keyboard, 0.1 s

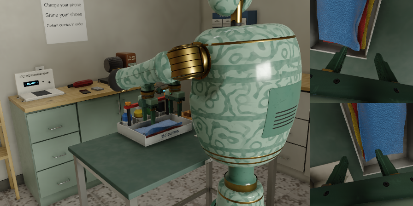R 85 485 1493, -1 100 0, -58 0 81, 60. L -54 485 1391, -1 100 1, 58 2 -81, 60. Base. Camera 610, -1 27 96, 100 5 0

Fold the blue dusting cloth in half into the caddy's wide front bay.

R> a3 r11 s8 z20 L> a4 r11 s8 z20
